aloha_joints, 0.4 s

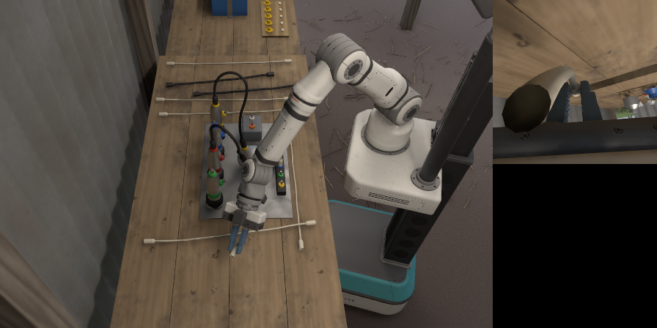R joints -48 40 106 104 26 55, 426 547 939, 7 72 -69, -98 18 9, 14. Torso joints 531. Base. Camera 228 1122 2057, 18 -61 -77, -96 -28 0
[-0.834, 0.702, 1.858, 1.808, 0.462, 0.957, 0.12, 0.531, 0.000, 0.000, 0.000]

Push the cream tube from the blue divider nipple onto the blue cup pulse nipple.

[-0.753, 0.464, 2.070, 1.781, 0.570, 1.203, 0.00, 0.531, 0.000, 0.000, 0.000]
